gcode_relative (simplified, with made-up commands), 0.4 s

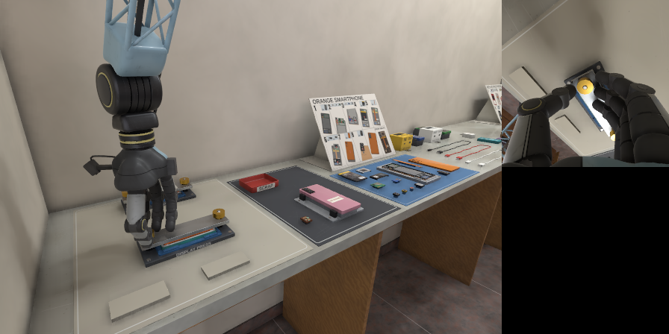R 764 138 58, 0 0 -100, 72 -70 0, 31, tips 0 -29 175, 30 25 178, 0 26 178, -30 26 178. Base. Camera 278 323 358, 68 -66 -33, -70 -71 -1

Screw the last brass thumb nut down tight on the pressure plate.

G91 G1 X9.0 Y-1.0 Z0.4 A-0.1 B-0.1 C46.5 S31.2
